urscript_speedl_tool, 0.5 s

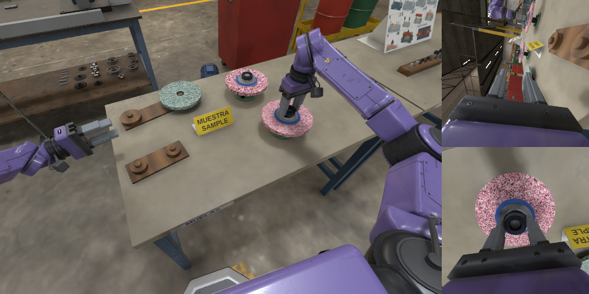R 235 465 525, 0 100 0, -91 0 -42, 45. L -327 435 405, 86 0 52, 0 100 0, 36. Base. Head -17 52. Camera 570, 0 79 61, 100 0 0

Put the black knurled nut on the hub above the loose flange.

speedl(in_tool([0.000, -0.001, 0.006, 0.00, 0.00, -0.19]), a=5) # right
rq_move(102) # right
speedl(in_tool([0.000, 0.000, 0.000, 0.00, 0.00, 0.00]), a=5) # left
rq_move(158) # left
set_base([0.000, 0.000, 0.000])
set_head([0.00, 0.00])
